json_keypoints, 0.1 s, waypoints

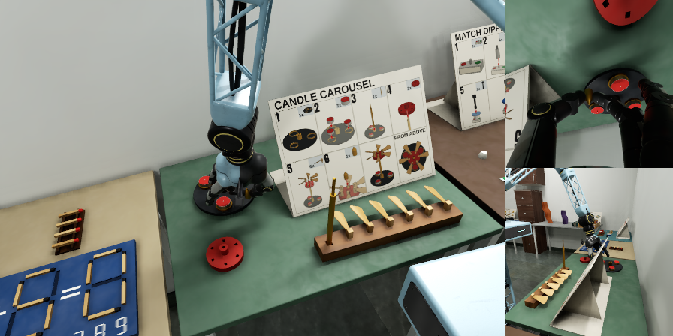R 598 366 69, 33 -5 -94, 30 95 6, 9, tips 0 -17 175, 30 95 177, 0 15 177, -30 96 176. Camera -7 419 653, 76 -9 -64, -20 -97 -10
{"arm": {"points": [558.5, 372.1, 182.0, 593.7, 352.4, 68.1, 602.5, 380.0, 69.7], "thumb": [0.0, -17.3, 174.8], "index": [30.3, 94.6, 176.6], "middle": [0.0, 15.0, 177.2], "ring": [-30.3, 96.0, 176.0]}}

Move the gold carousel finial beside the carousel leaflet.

{"arm": {"points": [527.6, 360.2, 172.9, 561.2, 339.7, 59.1, 569.2, 358.1, 59.9], "thumb": [0.0, 2.6, 165.5], "index": [30.3, 94.4, 176.7], "middle": [0.0, -16.5, 160.7], "ring": [-30.3, 95.5, 176.2]}}
